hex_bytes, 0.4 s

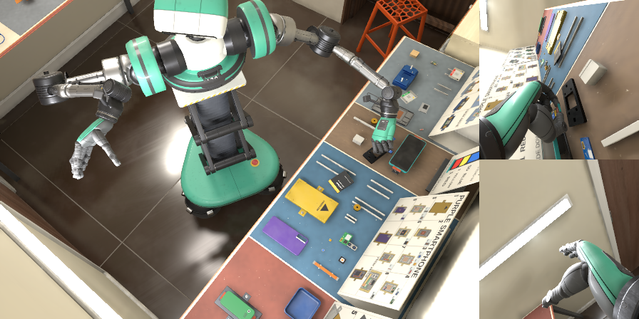R -469 993 525, 24 38 -89, -97 12 -22, 96, tips 15 -12 123, 21 106 124, 4 106 125, -13 107 122, -28 104 102. L 435 1435 789, 34 87 -35, 64 5 76, 4, tips 17 -32 106, 18 -59 108, 6 -43 68, -10 -41 61, -21 -40 55. Base. Camera 1461, -7 88 47, 100 8 0

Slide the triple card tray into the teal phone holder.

8008008008008008000008008008008008008008008008008008008008008008007D28098237FB7D5806F92800800800800800800800800800800800800800800800800800800
